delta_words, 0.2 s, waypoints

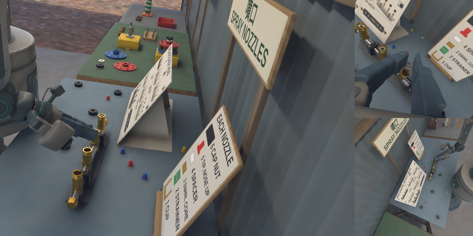R -159 491 725, 77 51 37, 51 -17 -84, 15. Base. Camera 1460, 8 48 87, 99 -16 0

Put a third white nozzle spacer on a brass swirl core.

R down 20 near 5 tipaway 0 close 6 B500500500
